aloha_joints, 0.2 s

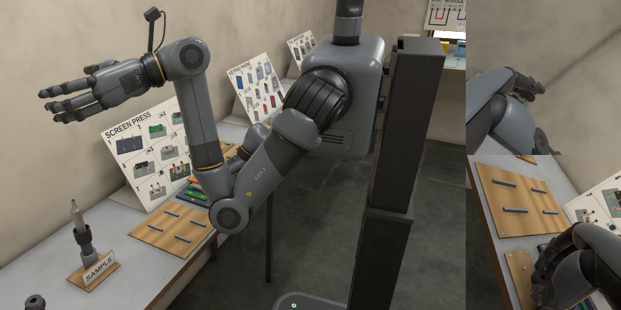R joints 3 35 -62 124 -5 -63 41, 368 -6 842, 0 1 -100, 85 52 0, 18, tips 16 30 123, 25 64 124, 6 63 124, -13 40 62. L joints 25 19 14 140 -23 -98 108, 483 432 1347, 98 6 -17, 9 -98 16, 96, tips 17 13 122, 29 -106 123, 6 -107 125, -18 -107 121. Torso joints 731. Base. Camera -34 920 1545, 34 -81 -48, -93 -37 -3
[0.436, 0.329, 0.250, 2.446, -0.399, -1.716, 1.878, 1.00, 0.017, 0.013, 0.122, 0.029, -0.106, 0.123, 0.006, -0.107, 0.125, -0.018, -0.107, 0.121, 0.045, 0.612, -1.080, 2.158, -0.090, -1.101, 0.722, 0.19, 0.016, 0.030, 0.123, 0.025, 0.064, 0.124, 0.006, 0.063, 0.124, -0.013, 0.040, 0.062, 0.731, 0.000, 0.000, 0.000]

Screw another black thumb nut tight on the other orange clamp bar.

[0.436, 0.329, 0.248, 2.443, -0.401, -1.715, 1.880, 1.00, 0.017, 0.013, 0.122, 0.029, -0.106, 0.124, 0.006, -0.107, 0.125, -0.018, -0.107, 0.121, 0.140, 0.684, -1.031, 2.254, 0.117, -1.131, 0.592, 0.03, 0.018, 0.046, 0.117, 0.024, 0.055, 0.122, 0.006, 0.056, 0.121, -0.013, 0.040, 0.059, 0.731, 0.000, 0.000, 0.000]
